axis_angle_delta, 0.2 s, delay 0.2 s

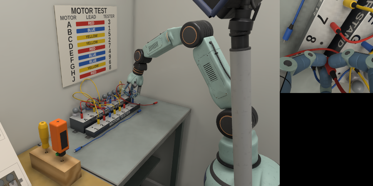R 553 -129 98, 29 3 -96, 96 1 29, 7, tips 0 -8 142, 12 5 133, -12 6 133. Base. Camera -106 853 587, 48 -79 -37, -85 -53 3

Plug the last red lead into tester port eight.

position: 0.4 0.0 -2.1; rotation: 0.11 -0.98 0.19 0.4; gripper: 0.0; thumb: 0.0 0.5 -0.2; index: -1.2 -0.4 -0.8; middle: 1.3 -0.5 -1.0
